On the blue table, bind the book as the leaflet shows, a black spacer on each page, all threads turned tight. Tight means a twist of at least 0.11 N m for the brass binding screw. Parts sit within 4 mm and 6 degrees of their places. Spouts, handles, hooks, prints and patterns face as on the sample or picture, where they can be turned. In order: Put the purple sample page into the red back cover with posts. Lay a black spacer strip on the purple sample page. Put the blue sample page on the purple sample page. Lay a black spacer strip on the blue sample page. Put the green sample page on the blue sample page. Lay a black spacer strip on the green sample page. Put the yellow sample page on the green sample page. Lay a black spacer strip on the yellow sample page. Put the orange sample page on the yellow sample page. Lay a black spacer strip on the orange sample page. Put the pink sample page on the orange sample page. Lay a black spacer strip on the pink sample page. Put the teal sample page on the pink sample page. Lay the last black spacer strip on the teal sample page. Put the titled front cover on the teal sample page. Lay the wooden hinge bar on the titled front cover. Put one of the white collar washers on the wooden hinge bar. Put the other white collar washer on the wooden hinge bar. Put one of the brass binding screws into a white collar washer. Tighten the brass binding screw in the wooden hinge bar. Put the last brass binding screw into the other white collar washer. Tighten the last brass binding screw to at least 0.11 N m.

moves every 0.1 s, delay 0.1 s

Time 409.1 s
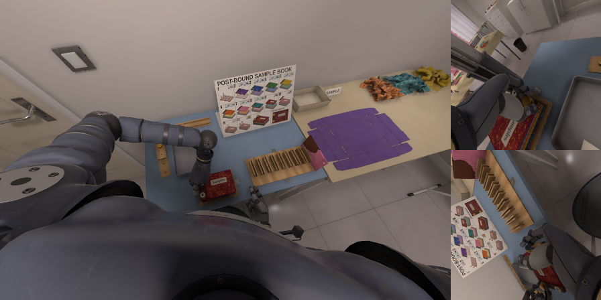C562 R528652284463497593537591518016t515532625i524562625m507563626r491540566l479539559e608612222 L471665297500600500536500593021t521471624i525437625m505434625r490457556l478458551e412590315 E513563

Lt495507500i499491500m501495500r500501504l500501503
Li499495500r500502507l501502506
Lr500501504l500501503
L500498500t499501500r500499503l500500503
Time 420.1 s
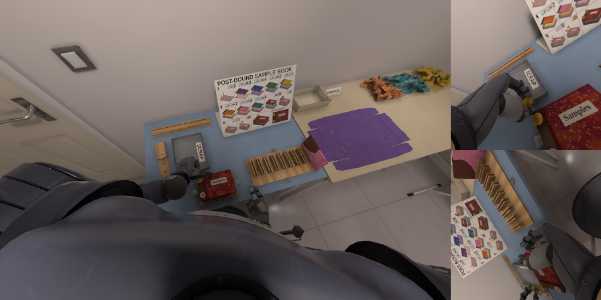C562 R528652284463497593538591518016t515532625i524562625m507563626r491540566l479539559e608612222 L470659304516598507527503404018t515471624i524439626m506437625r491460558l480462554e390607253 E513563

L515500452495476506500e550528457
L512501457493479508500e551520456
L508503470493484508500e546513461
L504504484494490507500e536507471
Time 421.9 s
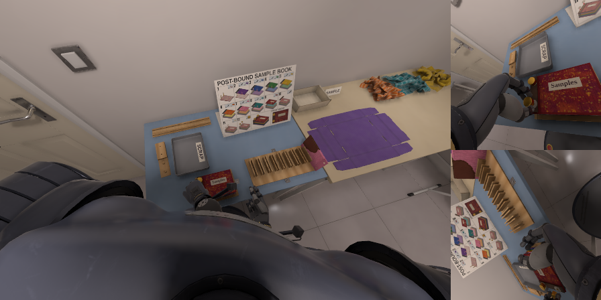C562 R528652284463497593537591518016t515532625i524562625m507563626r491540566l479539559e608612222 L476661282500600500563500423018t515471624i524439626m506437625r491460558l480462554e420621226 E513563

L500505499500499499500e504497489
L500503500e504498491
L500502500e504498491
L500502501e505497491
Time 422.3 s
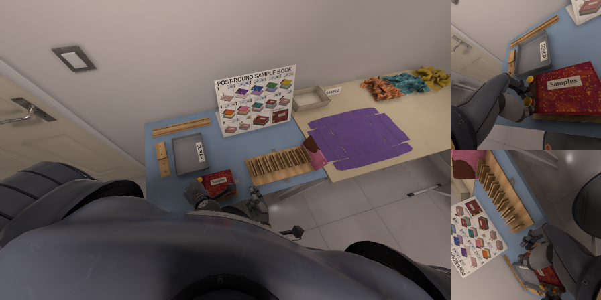C562 R528652284463497593537591518016t515532625i524562625m507563626r491540566l479539559e608612222 L476663282501600500564500423018t515471624i524439626m506437625r491460558l480462554e422619221 E513563

L500502500500503500500e501497492
L499501500501516500500
L499501501501531500500l499500500
L499501501500543500500m500503499
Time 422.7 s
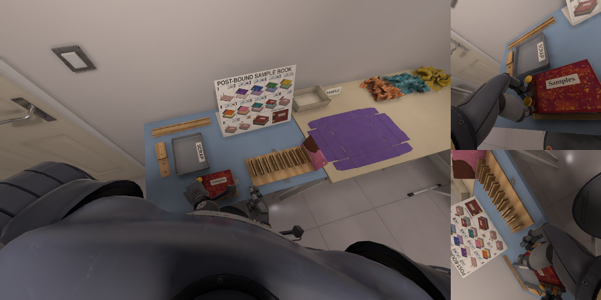C562 R528652284463497593537591518016t515532625i524562625m507563626r491540566l479539559e607612222 L475663282501600501556500417018t516471625i524439626m506438625r491460558l480462554e419618219 E513563

L499501501500550500500e436477543
L500501500500553500500l501500500
L500501500500554500500
L501501500500554500500t499491498e453463564
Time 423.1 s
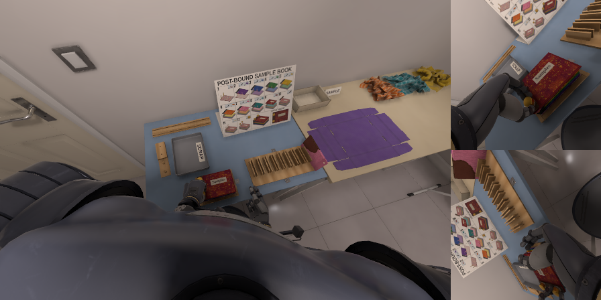C562 R528652284463497593538591518016t515532625i524562625m507563626r491540566l479539559e608612222 L476664282500600501490501401018t516471625i524439626m506438625r490460558l478462554e395609235 E513563

L501501500499554499500
L501501500499554499500
L501501500499554500500
L501501501499549500500
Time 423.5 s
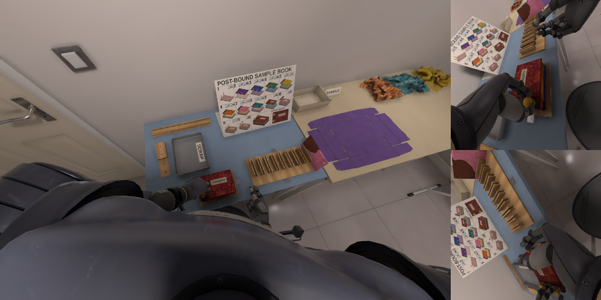C562 R528652284463497593538591518016t515532625i524562625m507563626r491540566l479539559e608612222 L476664282500600500421500438018t515471625i524439626m506438625r490460558l479462554e379593262 E513563

L501501502499544499500
L500501502500542499500
L500501502500541499500
L500501502500542500500
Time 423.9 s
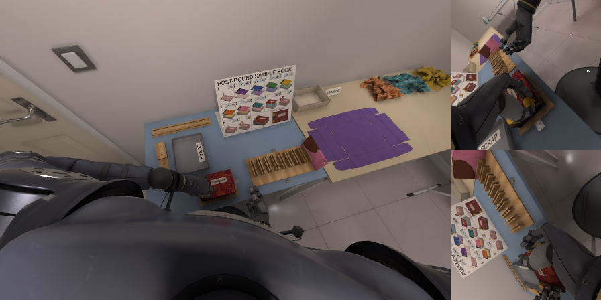C562 R528652284463497593538591518016t515532625i524562625m507563626r491540566l479539559e608612222 L476664282500600500400500501018t515472625i524439626m506438625r490460558l479462554e379584283 E513563

L500501501500545500500
L500501500499548500500
L500501500499550500500
L501501500499553500500
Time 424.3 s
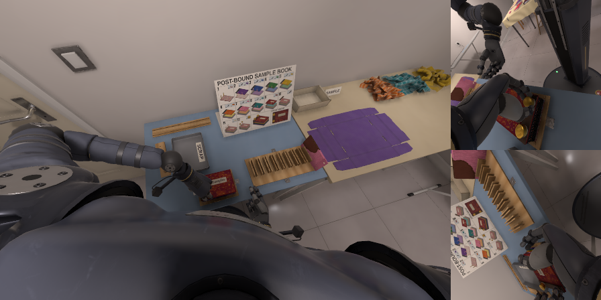C562 R528652284463497593538591518016t515532625i524562625m507563626r491540566l479539559e608612222 L476664282500600500421500561018t516471625i524439626m506437625r490460558l479462554e388581300 E513563

L501501500500555501500
L501501500500555501500
L501501500500555501500e552506531
L501501500500555501500
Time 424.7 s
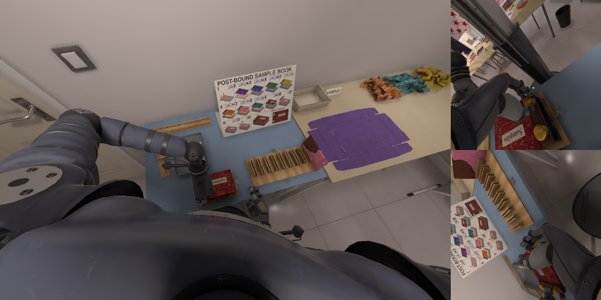C562 R528652284463497593538591518016t515532625i524562625m507563626r491540566l479539559e608612222 L476664282500600500487500599018t516471625i524439626m506437625r490460558l479462554e405585313 E513563

L500501500500555501500
L500501500500555500500
L500501500500555500500e554500515
L500501500501555501500
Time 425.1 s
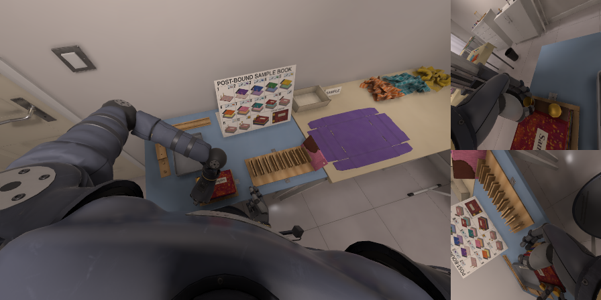C562 R528652284463497593537591518016t515532625i524562625m507563626r491540566l479539559e608612222 L475664282501600500562500578018t516471625i524439626m506437625r490460558l479462554e426586323 E513563

L500500500501555501500
L500500500501554501500
L500501500501547501500
L500500500501537501500
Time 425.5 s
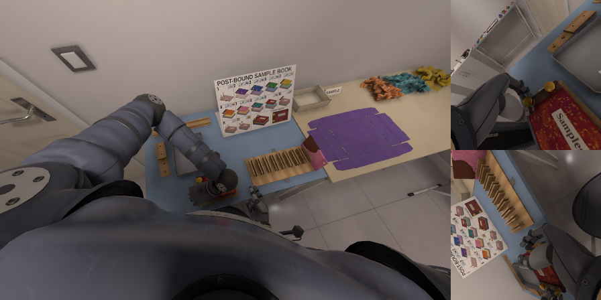C562 R528652284463497593537591518016t515532625i524562625m507563626r491540566l479539559e608612222 L475664282500600500599500510018t516471625i524439626m506438625r490460558l479462554e446585327 E513563

L500500500500524500500
hold
hold
hold
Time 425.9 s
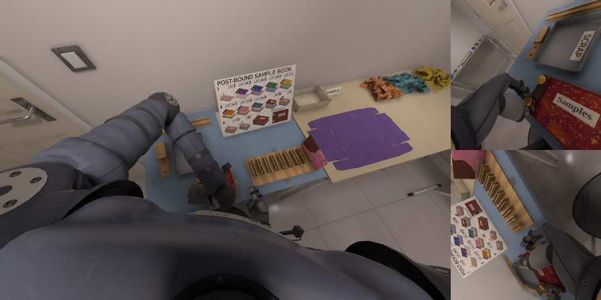C562 R528652284463497593537591518016t515532625i524562625m507563626r491540566l479539559e608612222 L475664282500600500596500474018t516471625i524439626m506437625r490460558l479462554e455584327 E513563

Lt500496499i500502499m500501499
Lt500501500i500499500m500499500
Lt500502500i500498500m500498500
Lt500503500i500497500m500497500
Lt500504500i500496500m500496500
Lt500506500i500491500m500494500r500500502l500500501
Lt499504500i499493500m500495500l500500503
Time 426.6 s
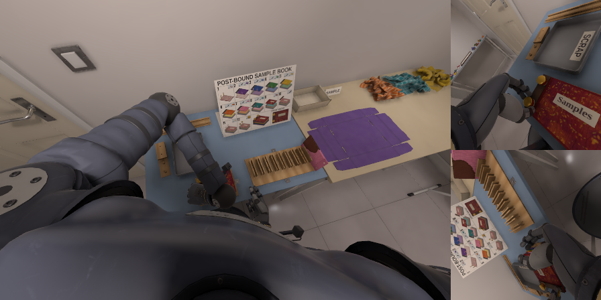C562 R528652284463497593537591518016t515532625i524562625m507563626r491540566l479539559e608612222 L476664282500600500596500474025t516475625i525435626m506434625r490460558l479462554e455584327 E513563

Lt499501500i499496500r500499505
Lr500500504
Lr500501503l501500501
L500501500500490500500r500500502l500500501
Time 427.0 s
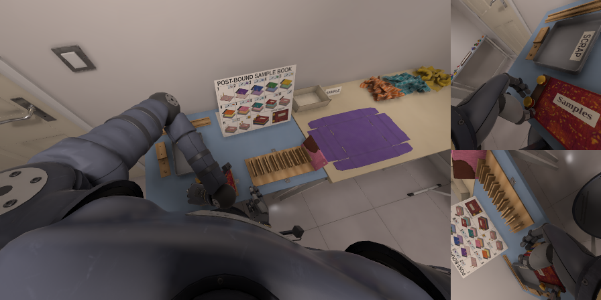C562 R528652284463497593537591518016t515532625i524562625m507563626r491540566l479539559e608612222 L476664282500600500596500474034t515478625i524428626m506429625r491460563l479462557e455584327 E513563

L500502500500475500500r500500502
L500502500499460500500l500499501
L500501500499450500500r499500502
L499500501500446500500l500499501
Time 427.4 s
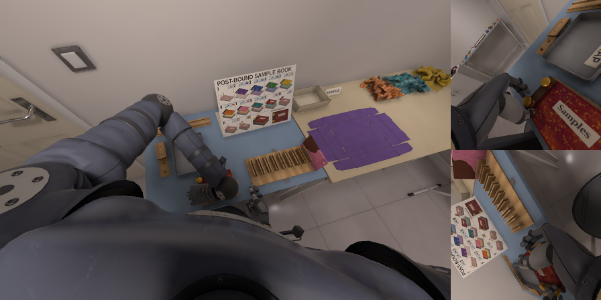C562 R528652284463497593537591518016t515532625i524562625m507563626r491540566l479539559e608612222 L476664282500600500600500507034t515478625i524428626m506429625r491460565l479462558e447585327 E513563

L499500500500445500500
L500500500500444499500l500500501
L500500500500444499500e448498485
L500500500500445500500
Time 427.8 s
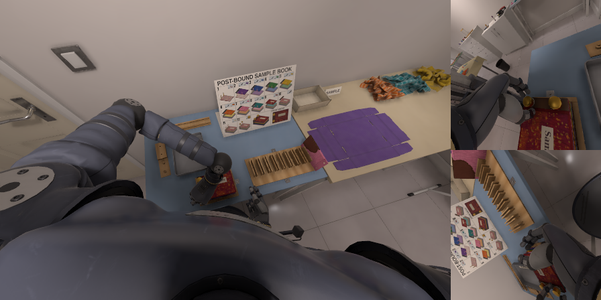C562 R528652284463497593537591518016t515532625i524562625m507563626r491540566l479539559e608612222 L476664282500600500562500578034t515478625i524428626m506429625r490460566l478461559e427587323 E513563

L500500499500445500500
L499500499500445499500
L499500499500445499500e450491469
L500500499500445499500
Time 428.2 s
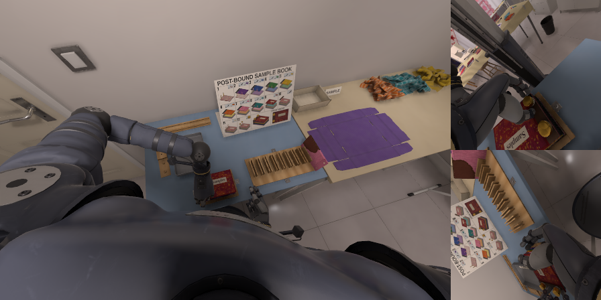C562 R528652284462497593537591518016t515532625i524562625m507563626r491540566l479539559e608612222 L476664282499600500485500599034t515478625i524428626m506429625r490460566l478461559e404585313 E513563

L500500499500445499500
L500500499500448499500
L500500499500454499500
L501499498501458499500
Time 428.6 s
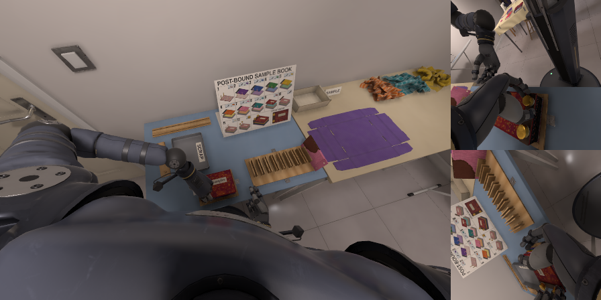C562 R528652284462497593537591518016t515532625i524562625m507563626r491540566l479539559e608612222 L476665282499600499418500557034t515478625i524428626m506429625r490460566l478461559e387581298 E513563

L502499498501459500500
L502500498501460500500
L501500498501459500500
L501500499501457500500
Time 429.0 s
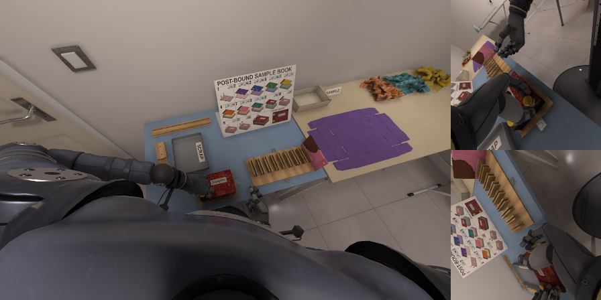C562 R528652284463497593537591518016t515532625i524562625m507563626r491540566l479539559e608612222 L476665282499600499400499499034t515478625i524428626m506429625r490460566l478461559e379584283 E513563

L501499500501456499500
L502499500501452500500
L502499500501447500500e518537442
L501499500501444500500
